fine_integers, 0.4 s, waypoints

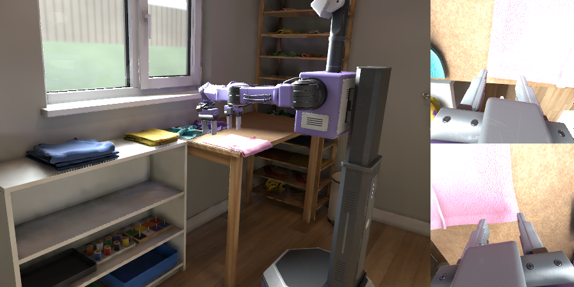R 619 -141 834, -10 1 -100, 99 -5 -10, 50. L 631 71 837, -10 1 -99, -99 6 10, 50. Base. Camera -434 1481 1243, 57 -78 -25, -80 -59 3
61867,-14130,83412,-22246,-21111,1000,4954,63090,7077,83715,21051,-22366,-1143,5007,0,0,0

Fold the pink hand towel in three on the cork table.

62510,-14397,79820,-22311,-21172,903,4954,63515,7372,80020,21171,-22471,-984,5007,4,0,0
